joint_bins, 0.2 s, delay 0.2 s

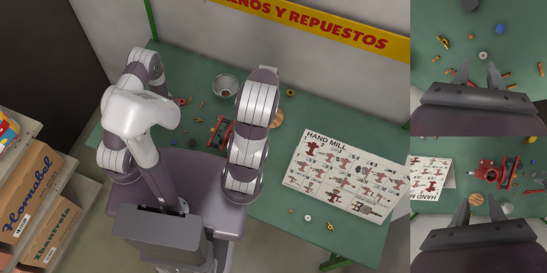R joints 5 6 -4 140 0 38 -5, 312 -213 381, 0 0 -100, 0 100 0, 43. L joints -7 41 47 91 -31 -5 70, 386 138 82, 10 -6 -99, -52 85 -10, 40. Torso joints 817. Base. Camera -288 -184 1515, 39 11 -91, 18 -98 -4

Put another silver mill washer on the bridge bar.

128 127 128 129 128 128 128 115 128 132 123 131 127 127 127 108 128 128 128 128
